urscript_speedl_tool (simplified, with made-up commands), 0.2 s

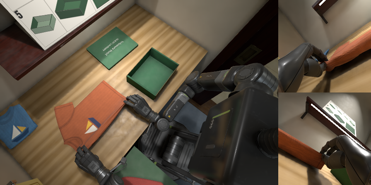R -16 812 251, -70 48 53, -38 -88 29, 0, tips 16 52 119, 24 59 125, 3 58 125, -13 53 122, -28 56 109. L -217 817 5, -54 71 45, 54 71 -45, 0, tips 10 -50 119, 21 -58 125, 5 -62 126, -12 -55 122, -27 -56 109. Base. Camera 857, 6 93 36, 100 -6 0

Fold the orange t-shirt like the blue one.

right: speedl(in_tool([0.003, -0.016, -0.012, -0.04, 0.01, 0.01]), a=5)
right: rq_move(255)
right: set_thumb([0.000, 0.000, 0.000])
right: set_index([0.000, 0.000, 0.000])
right: set_middle([0.000, 0.000, 0.000])
right: set_ring([0.000, 0.000, 0.000])
right: set_little([0.000, 0.000, 0.000])
left: speedl(in_tool([-0.003, 0.022, -0.013, 0.00, 0.00, 0.00]), a=5)
left: rq_move(255)
left: set_thumb([0.000, 0.000, 0.000])
left: set_index([0.000, 0.000, 0.000])
left: set_middle([0.000, 0.000, 0.000])
left: set_ring([0.000, 0.000, 0.000])
left: set_little([0.000, 0.000, 0.000])
set_base([0.000, 0.000, 0.00])
